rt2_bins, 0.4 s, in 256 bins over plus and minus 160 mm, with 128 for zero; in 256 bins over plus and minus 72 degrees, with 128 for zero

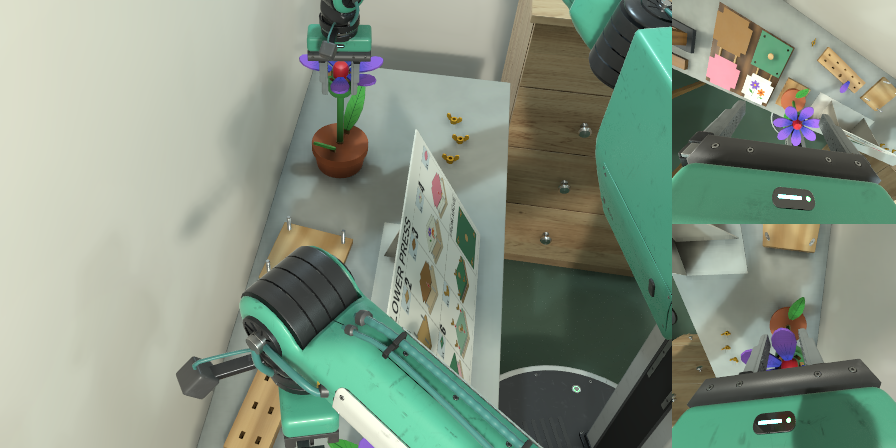R 471 -502 260, -1 3 -100, 99 -15 -1, 42. L 600 242 463, 0 0 -100, 0 -100 0, 110. Base. Camera 614 553 1143, -8 -63 -77, -99 13 0

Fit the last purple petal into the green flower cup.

0 129 132 142 128 128 130 157 128 128 128 128 128 128 0 128 128 128
